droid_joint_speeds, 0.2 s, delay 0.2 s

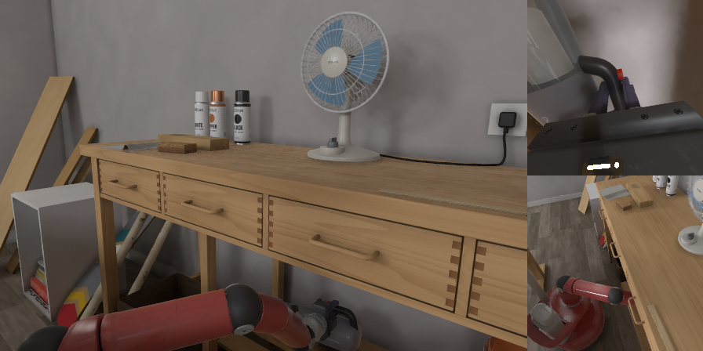R joints 85 76 35 72 138 40 -98, 484 -698 342, 75 -66 -7, 7 -2 100, 25. Torso joints 83. Camera -578 -360 1004, 98 -8 -19, -8 -100 1

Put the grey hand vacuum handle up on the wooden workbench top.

[0.01, -0.01, 0.00, 0.01, 0.00, 0.00, 0.00, 1.00, 0.001]
